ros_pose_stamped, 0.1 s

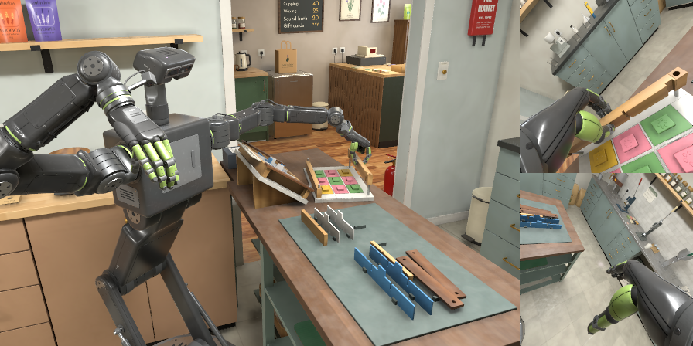R 360 -297 397, 0 0 -100, 100 0 0, 96, tips 15 -12 123, 21 106 124, 4 106 125, -13 107 122, -28 104 102. L 347 753 102, 1 1 -100, -79 -61 -1, 12, tips 14 -33 124, 24 -61 125, 6 -60 125, -10 -43 56, -22 -41 51. Base. Camera 989 -770 687, -57 74 -36, 80 60 -3
right_pose: {position: {x: 0.3598, y: -0.2970, z: 0.3967}, orientation: {x: -0.707, y: -0.707, z: -0.001, w: 0.002}}
right_gripper: {position: 0.0960}
right_thumb: {thumb_x: 0.0150, thumb_y: -0.0121, thumb_z: 0.1231}
right_index: {index_x: 0.0211, index_y: 0.1056, index_z: 0.1242}
right_middle: {middle_x: 0.0040, middle_y: 0.1063, middle_z: 0.1253}
right_ring: {ring_x: -0.0125, ring_y: 0.1067, ring_z: 0.1216}
right_little: {little_x: -0.0281, little_y: 0.1044, little_z: 0.1022}
left_pose: {position: {x: 0.3473, y: 0.7528, z: 0.1020}, orientation: {x: -0.899, y: 0.439, z: 0.000, w: 0.006}}
left_gripper: {position: 0.0121}
left_thumb: {thumb_x: 0.0142, thumb_y: -0.0335, thumb_z: 0.1244}
left_index: {index_x: 0.0237, index_y: -0.0607, index_z: 0.1249}
left_middle: {middle_x: 0.0055, middle_y: -0.0604, middle_z: 0.1251}
left_ring: {ring_x: -0.0102, ring_y: -0.0427, ring_z: 0.0556}
left_little: {little_x: -0.0218, little_y: -0.0414, little_z: 0.0506}
base: {forward: 0.0000, left: 0.0000, turn_left: 0.000}

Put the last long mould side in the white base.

right_pose: {position: {x: 0.3598, y: -0.2973, z: 0.3967}, orientation: {x: -0.707, y: -0.707, z: -0.001, w: 0.002}}
left_pose: {position: {x: 0.3466, y: 0.7532, z: 0.0985}, orientation: {x: -0.899, y: 0.439, z: 0.000, w: 0.006}}
left_gripper: {position: 0.0004}
left_thumb: {thumb_x: 0.0151, thumb_y: -0.0605, thumb_z: 0.1134}
left_index: {index_x: 0.0213, index_y: -0.0484, index_z: 0.1202}
left_middle: {middle_x: 0.0051, middle_y: -0.0448, middle_z: 0.1173}
left_ring: {ring_x: -0.0106, ring_y: -0.0422, ring_z: 0.0560}
left_little: {little_x: -0.0214, little_y: -0.0414, little_z: 0.0507}
base: {forward: 0.0002, left: -0.0001, turn_left: 0.000}
